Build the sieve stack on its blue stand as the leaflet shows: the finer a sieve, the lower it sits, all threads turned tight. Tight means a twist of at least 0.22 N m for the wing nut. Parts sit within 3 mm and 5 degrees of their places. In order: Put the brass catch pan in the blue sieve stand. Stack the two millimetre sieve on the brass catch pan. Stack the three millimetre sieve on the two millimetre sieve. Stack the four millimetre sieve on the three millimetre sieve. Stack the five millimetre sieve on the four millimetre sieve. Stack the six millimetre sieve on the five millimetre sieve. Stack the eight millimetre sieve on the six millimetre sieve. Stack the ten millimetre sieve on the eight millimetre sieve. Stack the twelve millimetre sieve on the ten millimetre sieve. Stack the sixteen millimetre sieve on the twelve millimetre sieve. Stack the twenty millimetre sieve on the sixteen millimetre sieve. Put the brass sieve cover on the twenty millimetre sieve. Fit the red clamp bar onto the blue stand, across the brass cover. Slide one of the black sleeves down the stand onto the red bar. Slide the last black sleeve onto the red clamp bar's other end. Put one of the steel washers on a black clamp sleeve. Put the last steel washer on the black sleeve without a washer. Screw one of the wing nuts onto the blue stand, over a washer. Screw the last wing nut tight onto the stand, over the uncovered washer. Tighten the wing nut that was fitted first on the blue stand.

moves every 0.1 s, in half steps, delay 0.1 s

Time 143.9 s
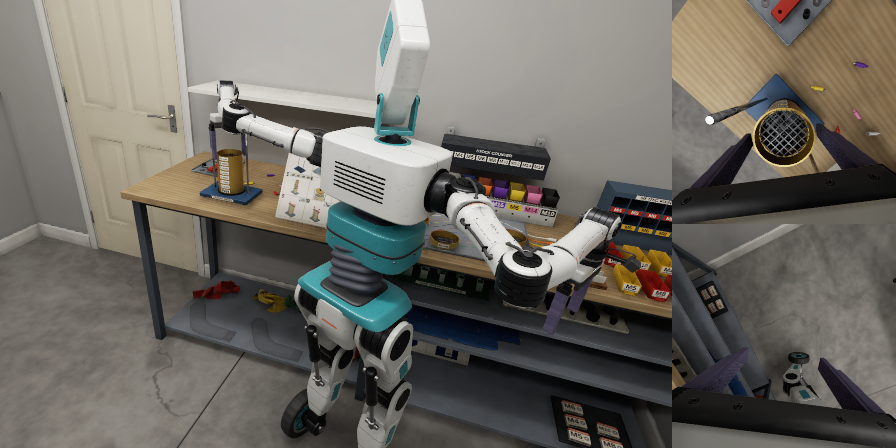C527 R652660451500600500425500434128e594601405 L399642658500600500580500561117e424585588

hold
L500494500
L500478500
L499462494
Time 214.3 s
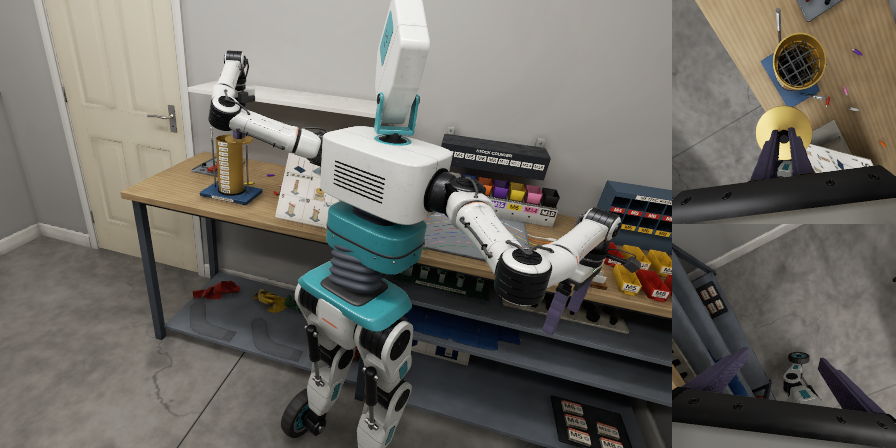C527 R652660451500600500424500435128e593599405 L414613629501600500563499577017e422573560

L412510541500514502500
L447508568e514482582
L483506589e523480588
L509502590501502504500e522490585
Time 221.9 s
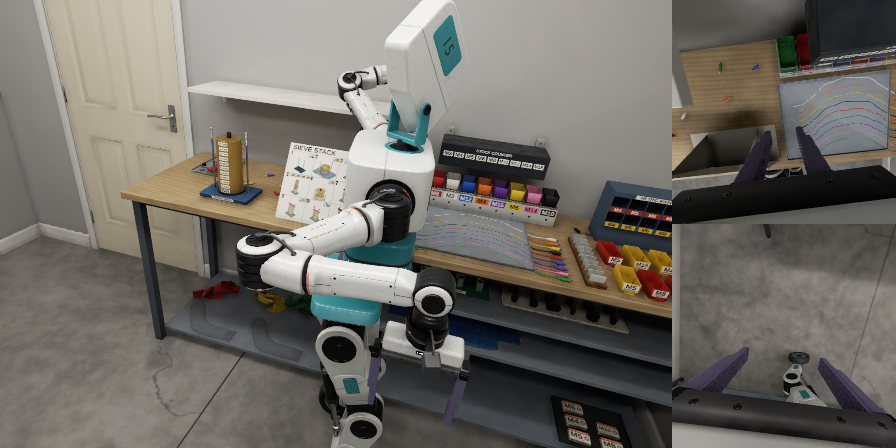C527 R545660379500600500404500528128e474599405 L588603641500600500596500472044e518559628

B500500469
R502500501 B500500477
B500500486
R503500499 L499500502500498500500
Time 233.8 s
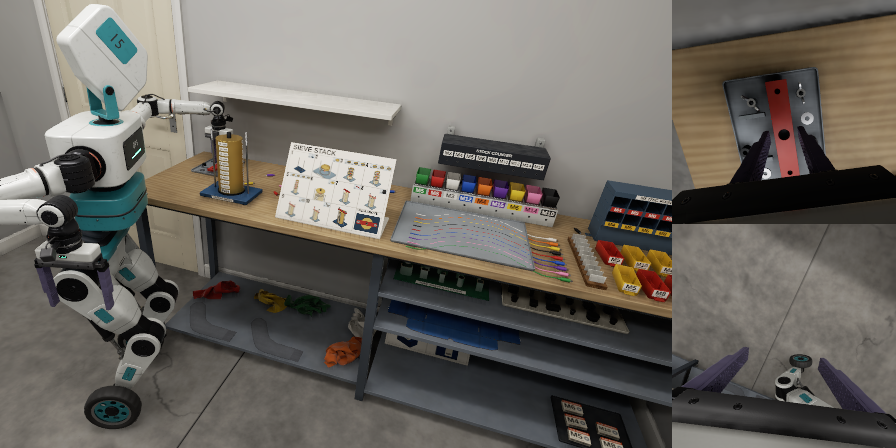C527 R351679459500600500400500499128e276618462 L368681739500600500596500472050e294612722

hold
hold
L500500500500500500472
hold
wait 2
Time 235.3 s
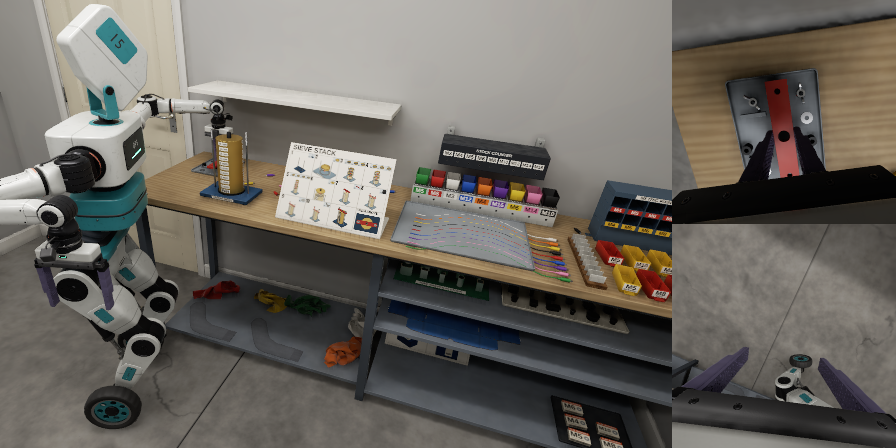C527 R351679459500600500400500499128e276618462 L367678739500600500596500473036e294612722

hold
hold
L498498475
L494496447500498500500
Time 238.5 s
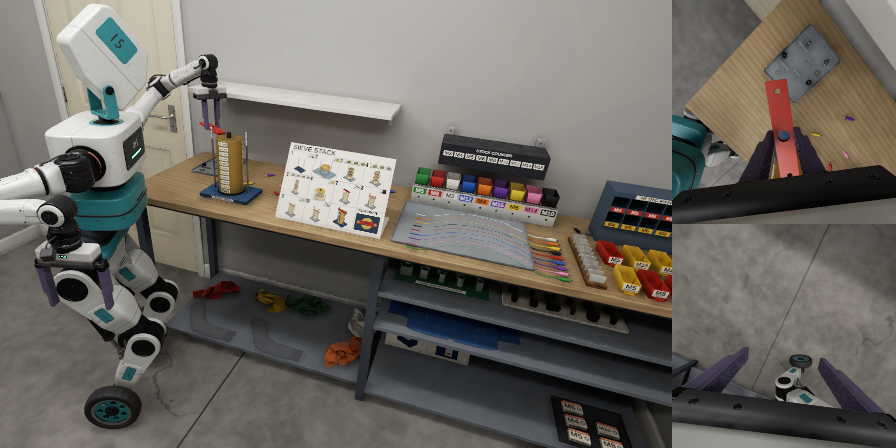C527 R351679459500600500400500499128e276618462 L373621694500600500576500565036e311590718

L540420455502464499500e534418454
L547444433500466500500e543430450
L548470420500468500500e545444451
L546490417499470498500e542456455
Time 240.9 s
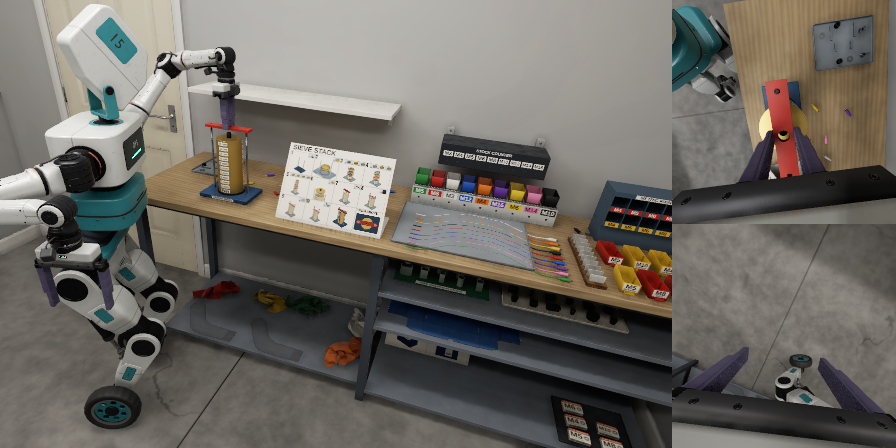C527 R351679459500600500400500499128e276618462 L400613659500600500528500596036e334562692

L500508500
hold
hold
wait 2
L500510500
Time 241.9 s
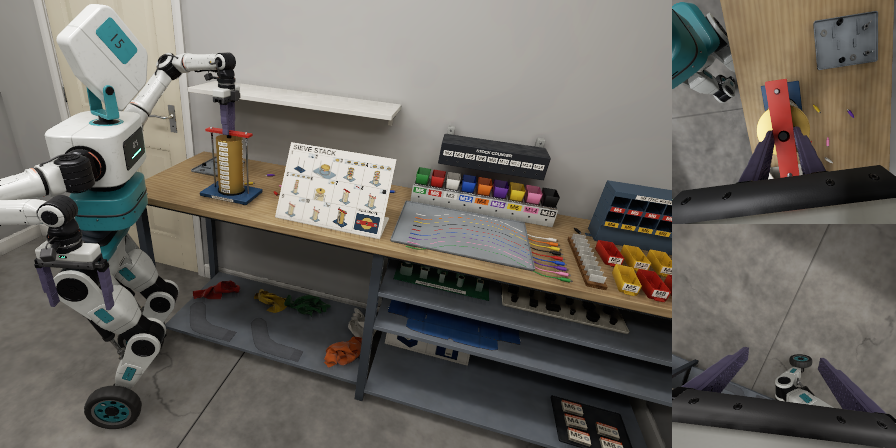C527 R351679459500600500400500499128e276618462 L400618659500600500528500596036e334564694

L500514500e509516511
hold
hold
hold
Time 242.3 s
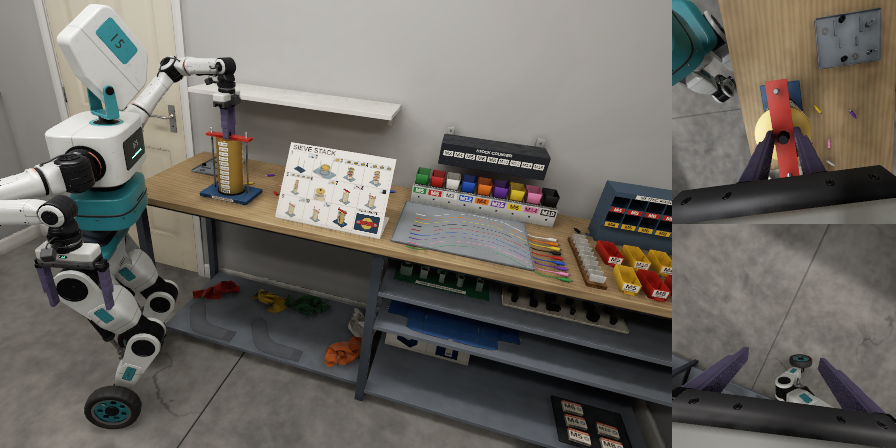C527 R351679459500600500400500499128e276618462 L400622659500600500528500596036e336566696

L500500500
L500500500500500500510
hold
hold
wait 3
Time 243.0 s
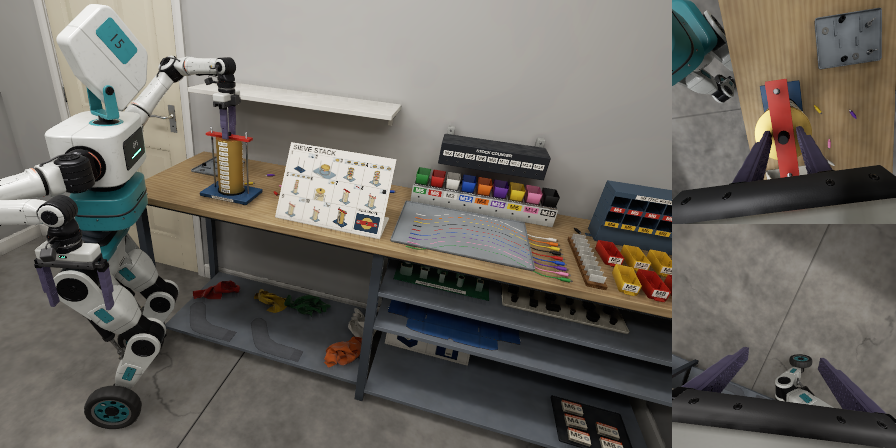C527 R351679459500600500400500499128e276618462 L400622659500600500528500596046e336566696

L500498500
L500480500
L498458501500500500485
L496446508
L489444519
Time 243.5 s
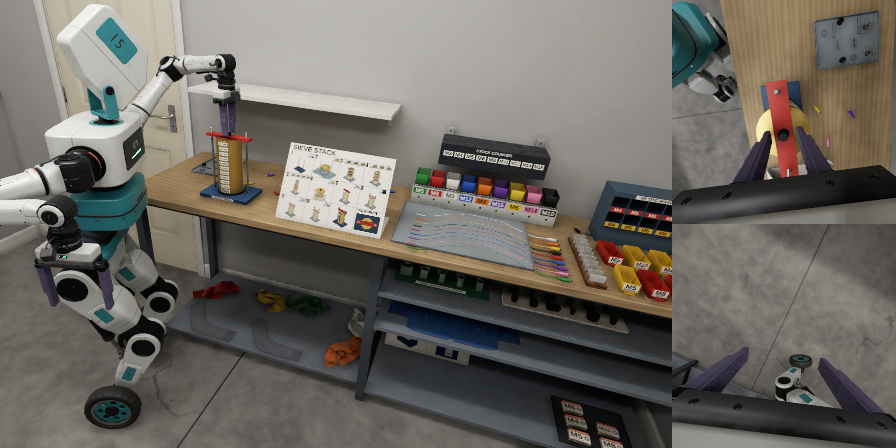C527 R351679459500600500400500499128e276618462 L400617659500600500528500596046e335565695

L476450547
L460464574
L450500584e447524547
L445538577
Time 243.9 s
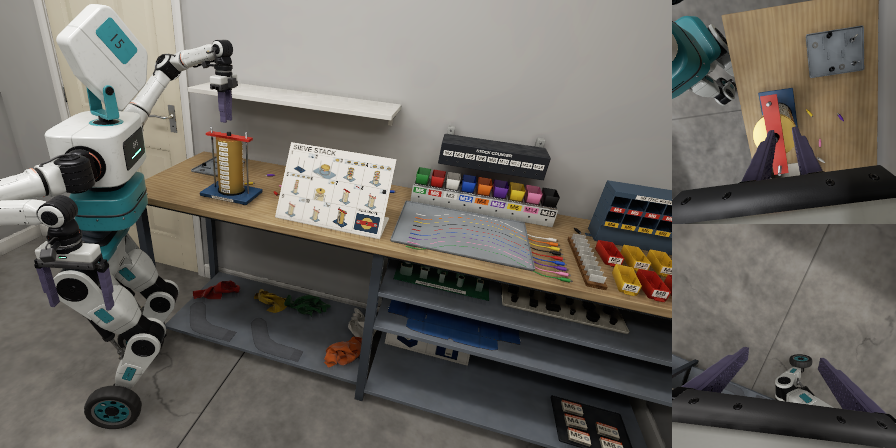C527 R351679459500600500400500499128e276618462 L393607671501600500528500596031e327567701

L448566563501500502500
L452582551e460578563
L455590541e462582554
L457596536e462586547
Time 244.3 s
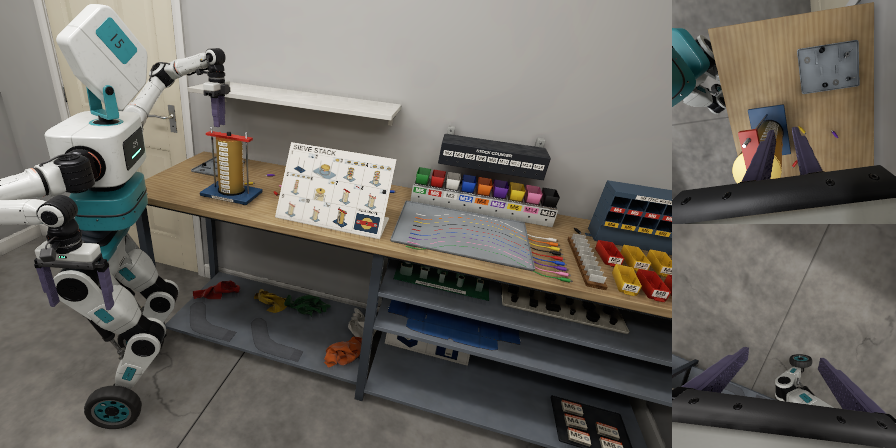C527 R351679459500600500400500499128e276618462 L383619683501600500528500596031e319578711

L459596532e463588539
L463598531501498502500
L469602525
L474604522500500500500
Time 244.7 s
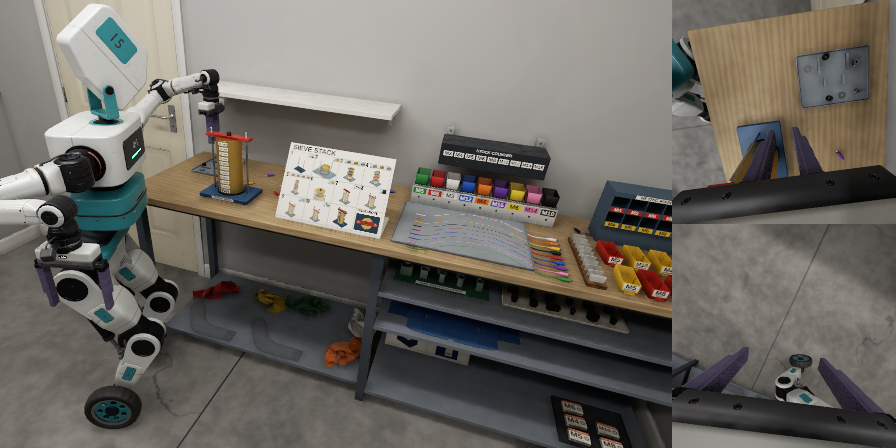C527 R351679459500600500400500499128e276618462 L373643691500600500527500596031e308601721

L481604518
L490604518
L502592539500502500500
L512576566
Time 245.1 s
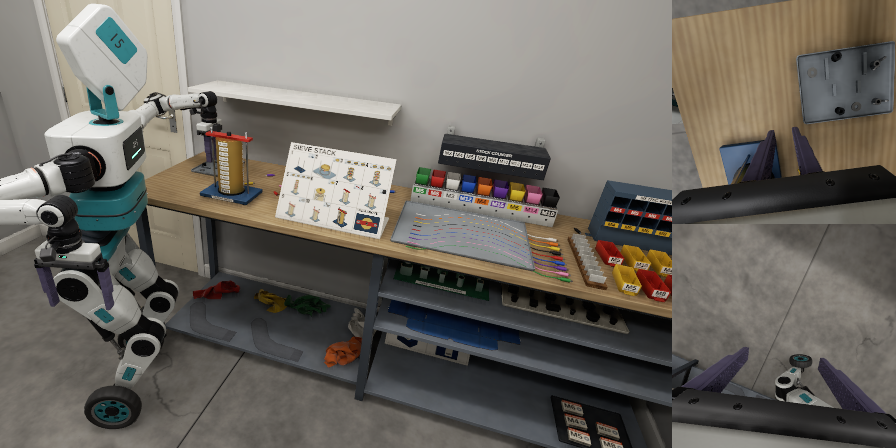C527 R351679459500600500400500499128e276618462 L370663695500600500527500596031e302611723

L519552583
L522532591
L523518593
L523510593
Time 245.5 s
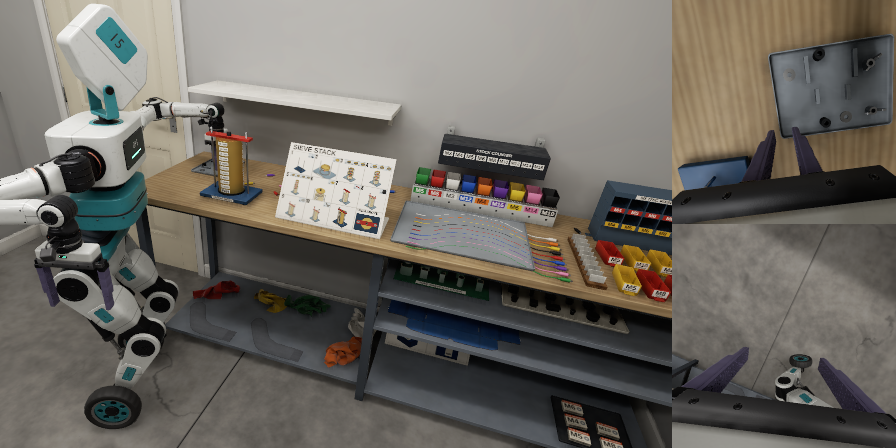C527 R351679459500600500400500499128e276618462 L374676711500600500528501596031e300615723

L520506578
L515502559
L509498532
L504498509
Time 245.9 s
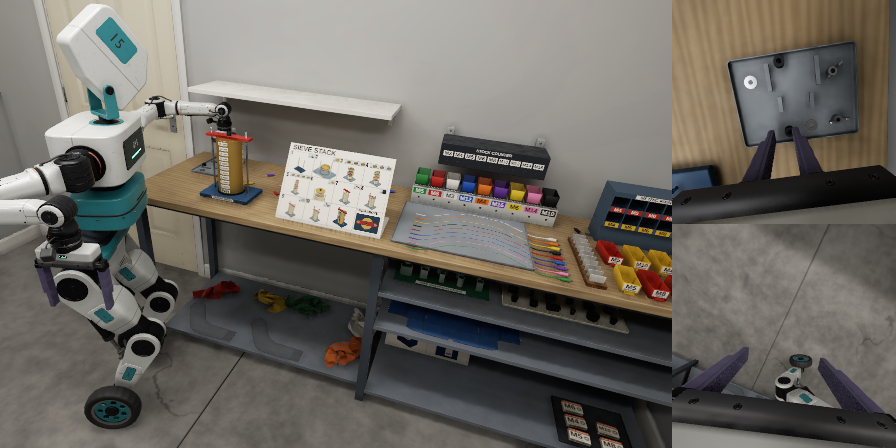C527 R351679459500600500400500499128e276618462 L378678728500600500528501596031e303613723

hold
hold
hold
L500500500
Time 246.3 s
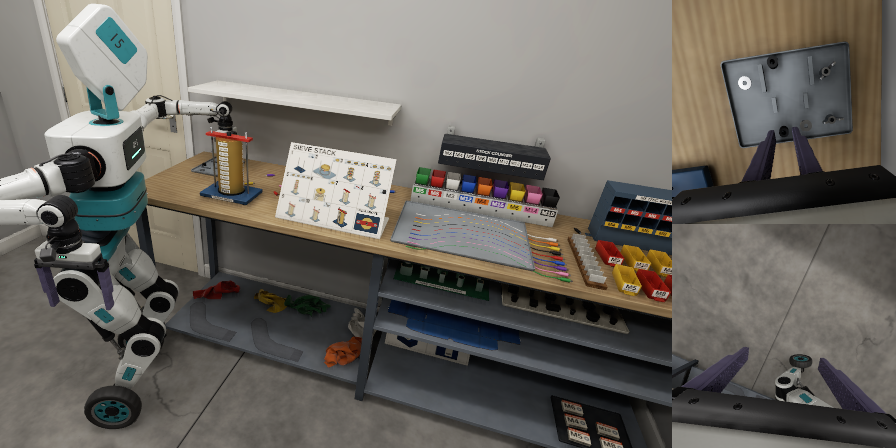C527 R351679459500600500400500499128e276618462 L378678729500600500528500596031e303613723

L500506500
L502516499
L502520499
L502518499
L500512500
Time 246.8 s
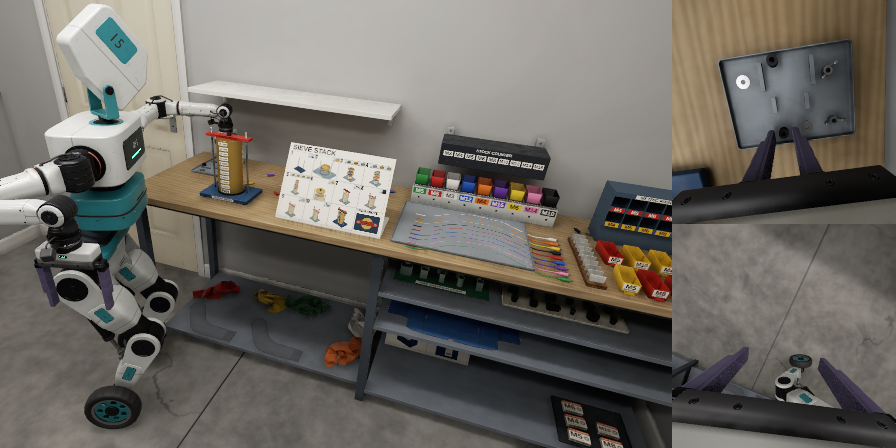C527 R351679459500600500400500499128e276618462 L378680729500600500528500596031e303613723

hold
hold
L500500500500500500477
hold
hold
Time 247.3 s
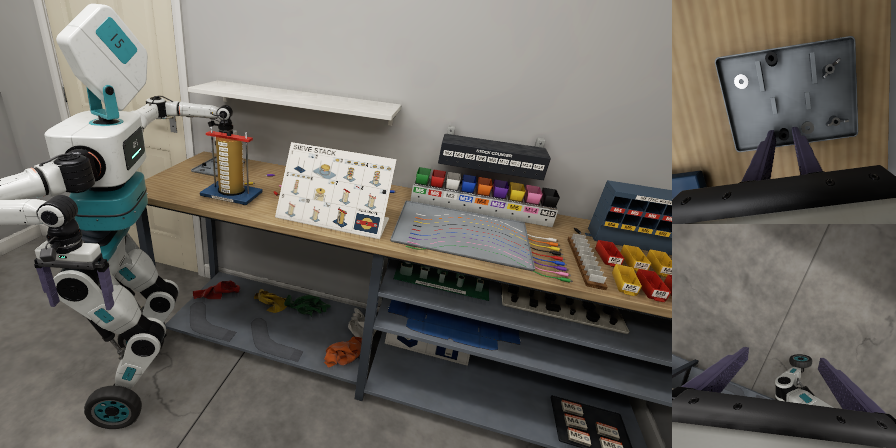C527 R351679459500600500400500499128e276618462 L378682729500600500528500596031e303613723

hold
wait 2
L500498500
L500486500
L500476500
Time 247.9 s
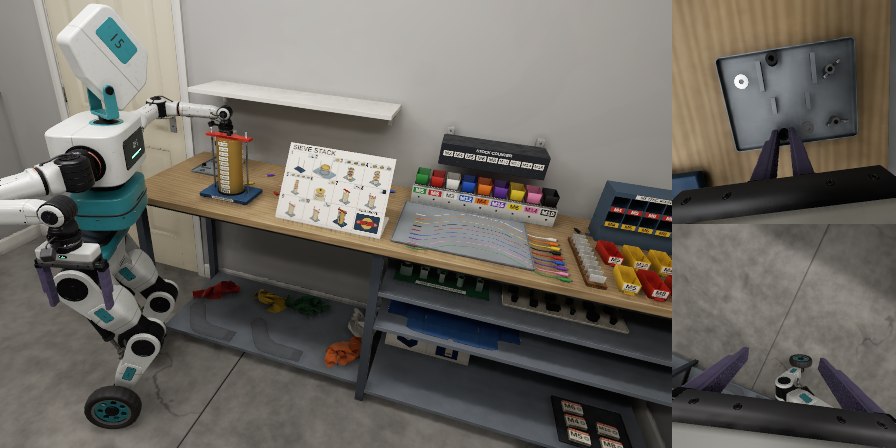C527 R351679459500600500400500499128e276618462 L378682729500600500528500596017e303613723

L500482500
L500494500
hold
hold
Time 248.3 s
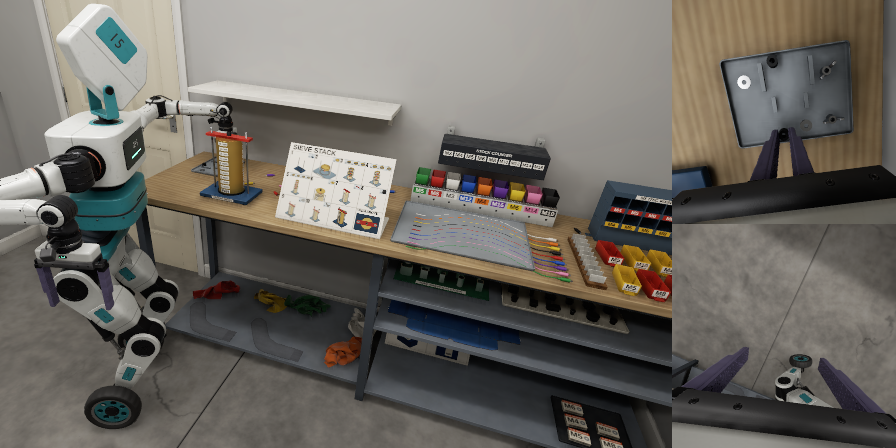C527 R351679459500600500400500499128e276618462 L378679729500600500528500596017e303613723

L493500478
L486498454
L480492429500498500500
L474484414
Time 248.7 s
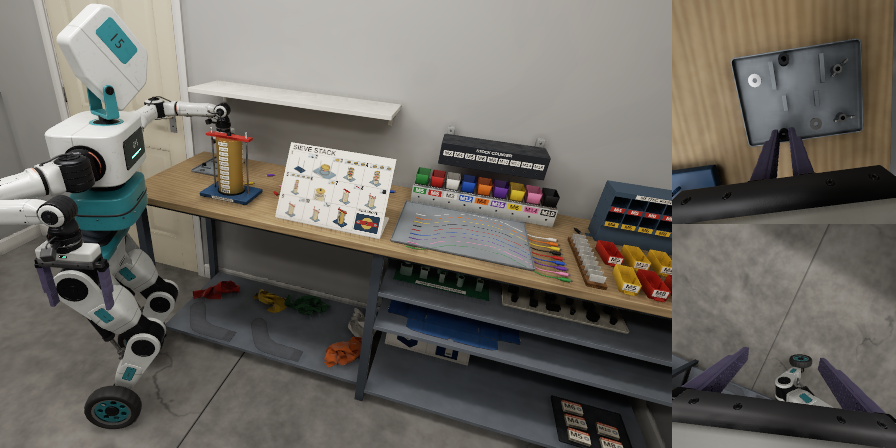C527 R351679459500600500400500499128e276618462 L376678720500600501528499596017e301615723

L471472409498500501500
L469460410498504501500
L471442421498510501500
L476424434498516501500
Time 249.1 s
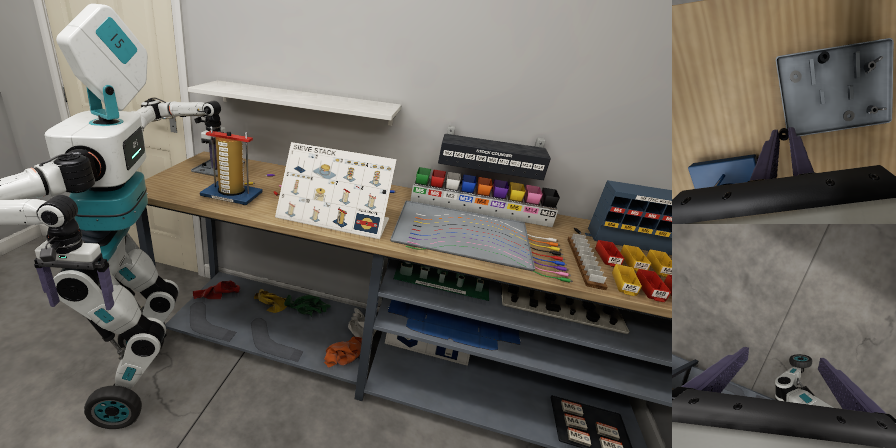C527 R351679459500600500400500499128e276618462 L370671703501600501529499596017e298616722

L483410456497520502500
L490400473497520502500
L501396483498520501500
L512396485501518502500
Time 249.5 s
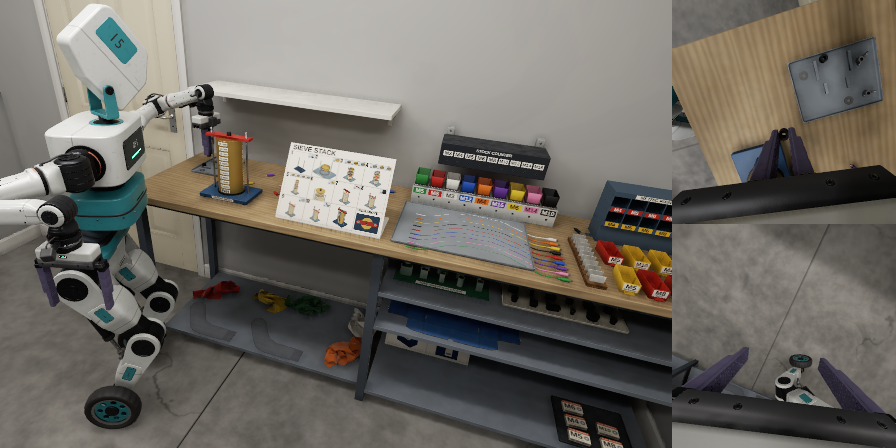C527 R351679459500600500400500499128e276618462 L367648694501600500544500590017e303609722

L525398483501508502500e548432490
L535402484500498500500e544420483
L543406486500492500500e540410474
L549408487500488500500e545412466
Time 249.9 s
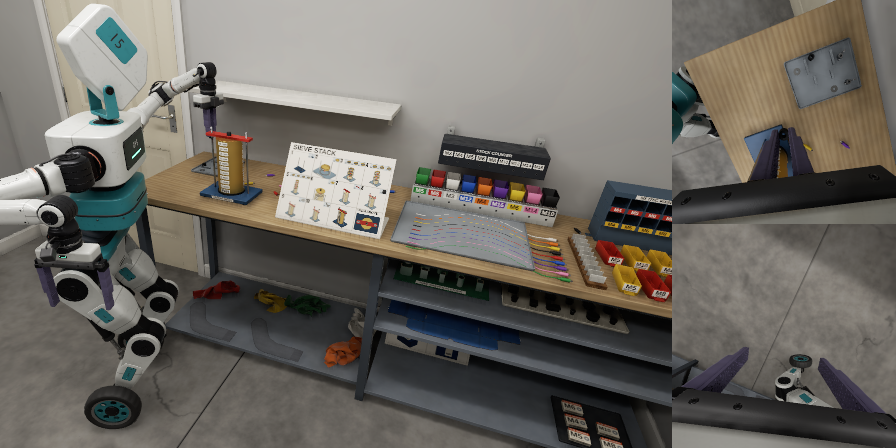C527 R351679459500600500400500499128e276618462 L373629691500600500546500589017e311598720

L557412484500488500500e546418460
L562420478500488500500e547420452
L567432468502488499500e555428445
L571444455501488497500e560442441
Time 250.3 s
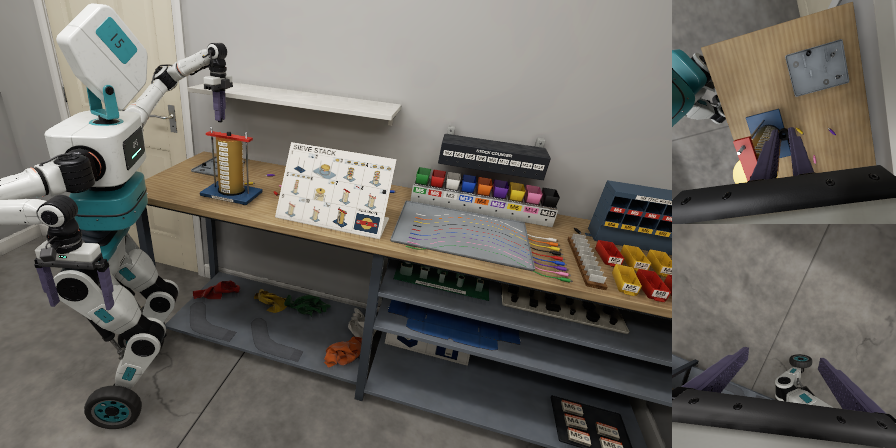C527 R351679459500600500400500499128e276618462 L385610687499600500538501593017e321579711

L572464443501488497500
L571482434502490499500
L566498430
L560510427499498498500
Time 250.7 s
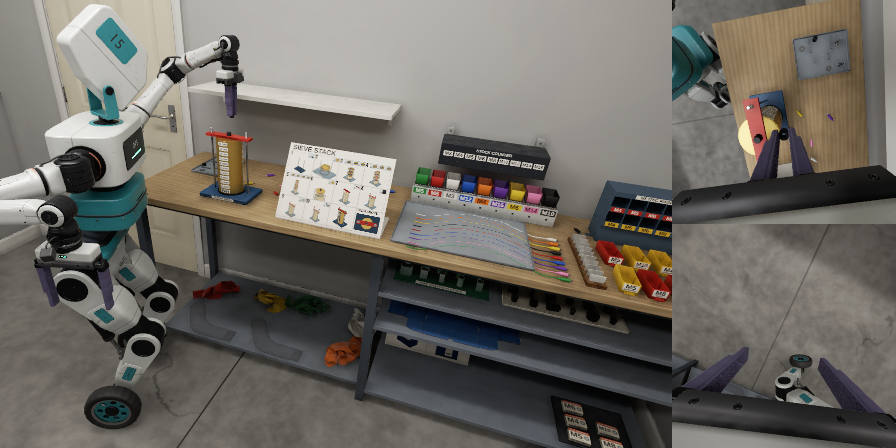C527 R351679459500600500400500499128e276618462 L403604672499600501530499595017e339567695

L552520427499496498500
L549526429
L541524439e533496464
L530520454e523496473
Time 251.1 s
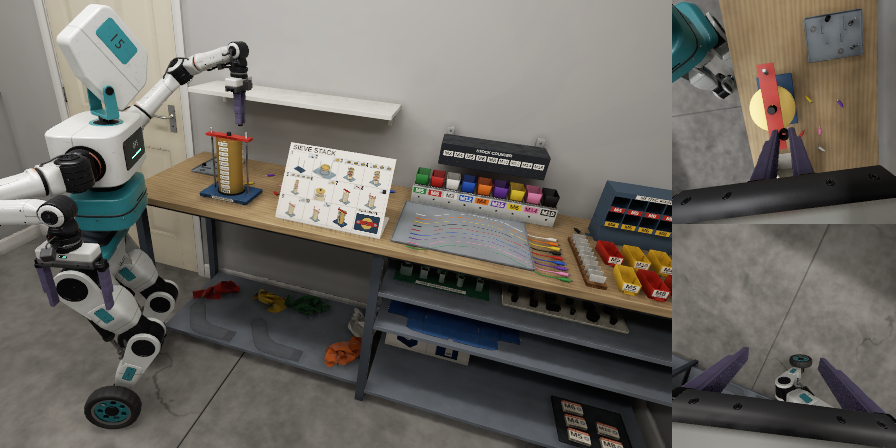C527 R351679459500600500400500499128e276618462 L412608658499600501529500596017e347566687

L515512476499498498500
hold
hold
hold
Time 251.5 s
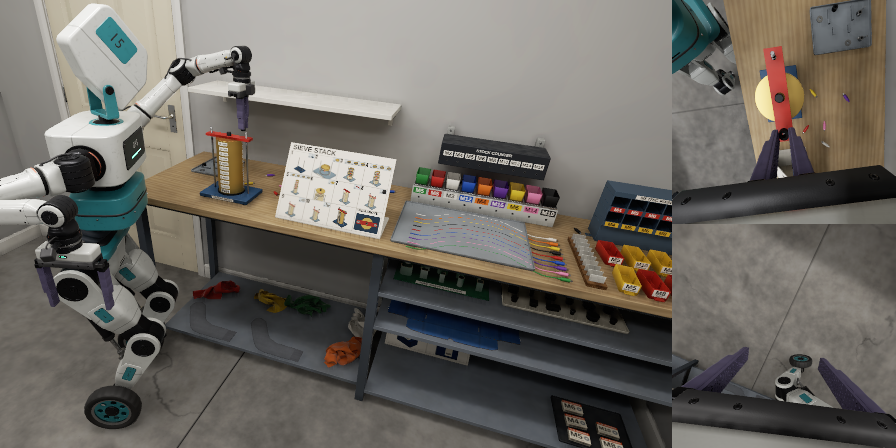C527 R351679459500600500400500499128e276618462 L415610654500600500528500596017e351566684

L508500497
L514500496
L514502496
L511502498
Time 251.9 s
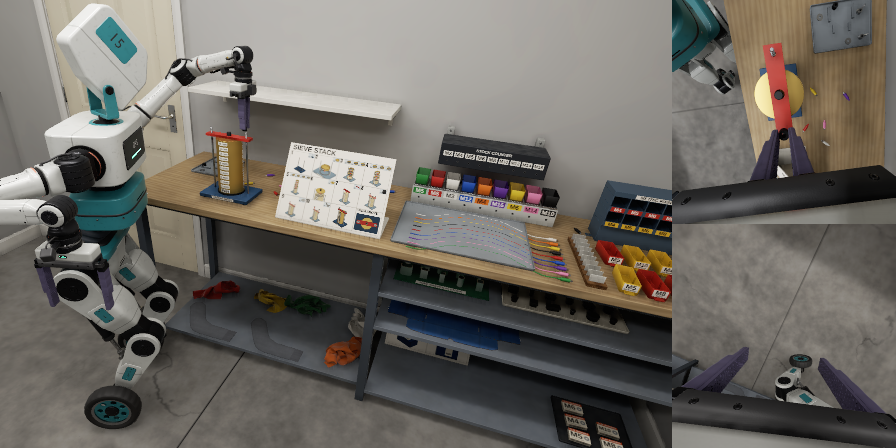C527 R351679459500600500400500499128e276618462 L417610653500600500528500596017e352566682

L506504498
L503506501
L500510500
L500510500
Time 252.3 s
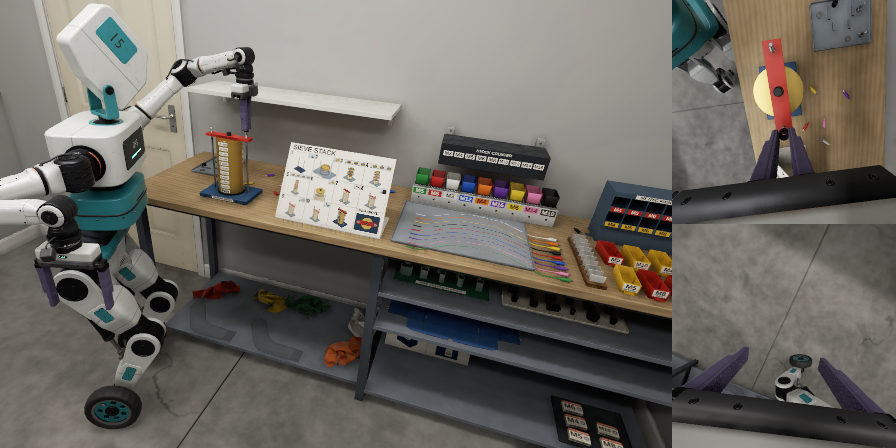C527 R351679459500600500400500499128e276618462 L418611653500600500528500596017e353566682

L500508500
hold
hold
hold
L500512500
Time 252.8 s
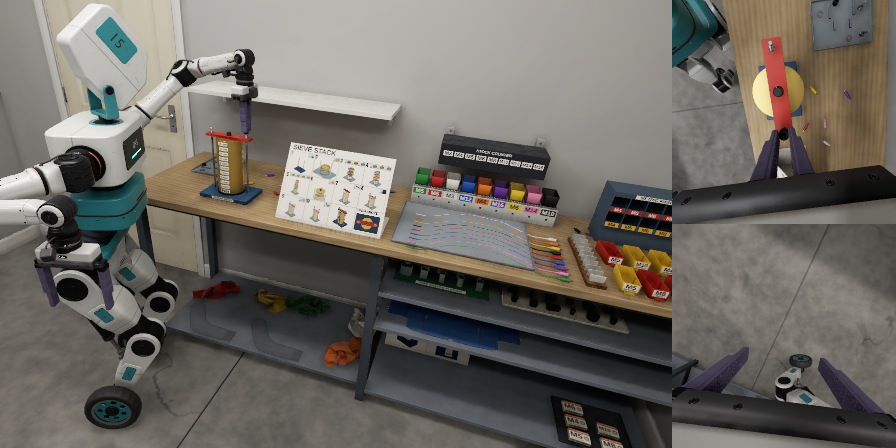C527 R351679459500600500400500499128e276618462 L418613653500600500528500596017e353567682

L500524500
L500522500
L500514500500500500513
L500508500
